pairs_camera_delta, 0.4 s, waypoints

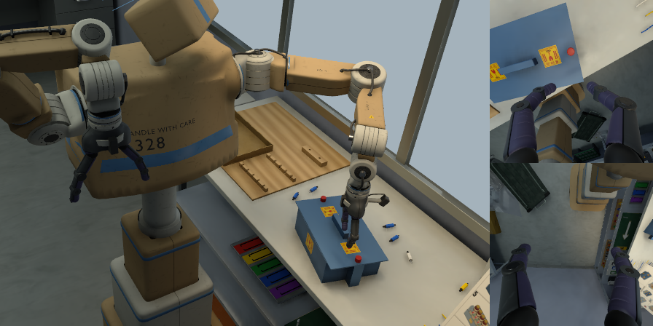R -268 44 1106, -7 80 60, 84 -27 46, 126, tips 0 -74 146, 0 74 147. L 278 194 1503, -6 81 59, 5 59 -81, 49, tips 0 33 146, 0 -33 147. Base. Camera 1222, 7 -80 -59

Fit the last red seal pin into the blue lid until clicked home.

R: position x=+1 y=+0 z=+0 rotation rx=-0.1 ry=+0.0 rz=-0.1 | L: position x=-10 y=-5 z=-4 rotation rx=+0.4 ry=-0.1 rz=+0.4 grip=+1 thumb thumb_x=+0 thumb_y=+0 thumb_z=+0 index index_x=+0 index_y=-1 index_z=+0 | base forward=+0 left=+0 turn_left=+0.0
